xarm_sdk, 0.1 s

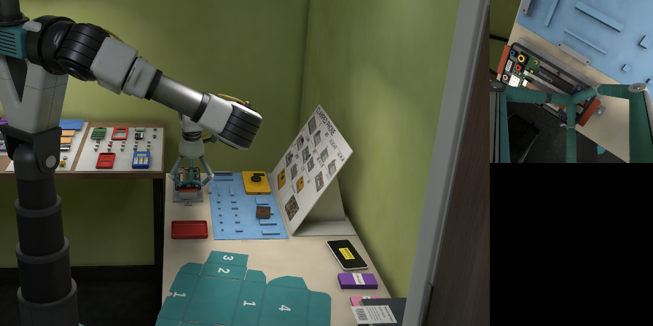R 467 -152 823, 17 14 -97, -75 -62 -22, 0, tips 0 -3 162, 4 3 163, -4 2 163. Base. Camera -912 -1261 1677, 77 50 -39, 56 -82 4
arm.set_servo_cartesian([467.4, -152.4, 822.7, -167.1, 0.0, -50.7])
arm.set_gripper_position(0)
arm.move_thumb(0.0, -2.8, 162.5)
arm.move_index(4.5, 2.7, 162.8)
arm.move_middle(-4.5, 2.2, 163.0)
base.move(0.0, 0.0, 0.0)

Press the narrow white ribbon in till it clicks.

arm.set_servo_cartesian([467.0, -154.2, 802.7, -166.8, -0.8, -50.8])
arm.set_gripper_position(173)
arm.move_thumb(0.0, 19.0, 147.6)
arm.move_index(-23.1, -13.1, 143.2)
arm.move_middle(24.5, -13.8, 142.9)
base.move(0.2, 0.0, 0.0)
